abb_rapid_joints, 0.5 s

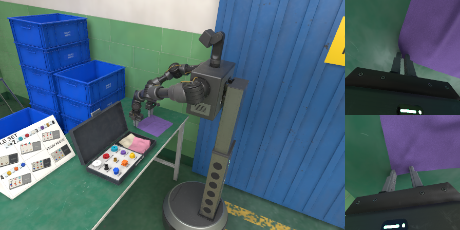R joints 76 11 -126 52 -50 11 -40, 603 -220 813, 0 0 -100, 0 100 0, 35. L joints 71 -15 -130 29 -48 18 -122, 611 0 818, 8 -10 -99, -100 1 -9, 11. Torso joints 863. Base. Camera -281 1333 1845, 34 -80 -50, -90 -44 8
T_ROB_R: MoveAbsJ [75.7,10.9,-126.3,51.5,-50.1,10.8,-40.5], vmax, fine, tool0;
T_ROB_R: g_MoveTo 35.3;
T_ROB_L: MoveAbsJ [70.9,-15.4,-129.7,28.9,-47.7,17.5,-121.7], vmax, fine, tool0;
T_ROB_L: g_MoveTo 10.7;
Set_torso [862.7];
Set_base [0.0,0.0,0.0];

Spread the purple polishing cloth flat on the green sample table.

T_ROB_R: MoveAbsJ [76.6,11.8,-126.0,53.5,-50.6,10.1,-40.0], vmax, fine, tool0;
T_ROB_L: MoveAbsJ [68.5,-19.5,-137.9,18.4,-45.5,26.9,-120.9], vmax, fine, tool0;
T_ROB_L: g_MoveTo 28.5;
